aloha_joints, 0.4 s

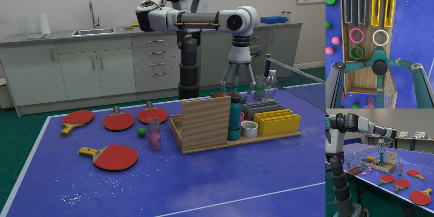R joints 70 41 -70 70 -106 91 -108, 622 -246 190, 0 0 -100, 71 -71 0, 33, tips 0 -22 198, 20 12 199, -20 12 199. Torso joints 453. Base. Camera 1212 -918 576, -78 45 -44, 52 85 -4
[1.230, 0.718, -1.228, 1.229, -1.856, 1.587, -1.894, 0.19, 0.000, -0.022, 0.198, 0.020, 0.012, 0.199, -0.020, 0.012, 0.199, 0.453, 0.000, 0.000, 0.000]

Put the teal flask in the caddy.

[1.187, 0.705, -1.242, 1.201, -1.874, 1.530, -1.905, 0.10, 0.000, -0.007, 0.194, -0.001, 0.000, 0.191, 0.001, 0.000, 0.191, 0.453, 0.000, 0.000, 0.000]
